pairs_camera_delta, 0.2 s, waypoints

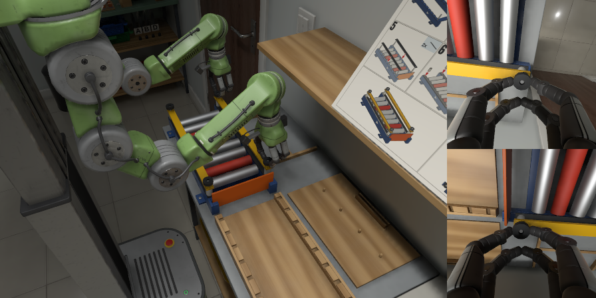R 146 24 970, 17 67 72, -48 -58 66, 23, tips 18 -20 147, 18 19 146, -18 6 142, -18 -6 141. L -5 -222 1246, 11 70 70, -48 -58 66, 24, tips 19 20 146, 18 -19 146, -18 -6 142, -18 6 142. Base. Camera 799, -5 -73 -68

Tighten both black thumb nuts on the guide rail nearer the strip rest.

R: position x=+1 y=+7 z=-6 rotation rx=+2.8 ry=+20.5 rz=+20.4 grip=-15 thumb thumb_x=+0 thumb_y=+15 thumb_z=-6 index index_x=+0 index_y=-19 index_z=-7 middle middle_x=+0 middle_y=-5 middle_z=-2 ring ring_x=+0 ring_y=+6 ring_z=-3 | L: position x=+2 y=+6 z=-7 rotation rx=+1.3 ry=+21.2 rz=+19.8 grip=-14 thumb thumb_x=+0 thumb_y=-14 thumb_z=-5 index index_x=+0 index_y=+20 index_z=-8 middle middle_x=+0 middle_y=+5 middle_z=-2 ring ring_x=+0 ring_y=-5 ring_z=-2 | base forward=+0 left=+0 turn_left=+0.0
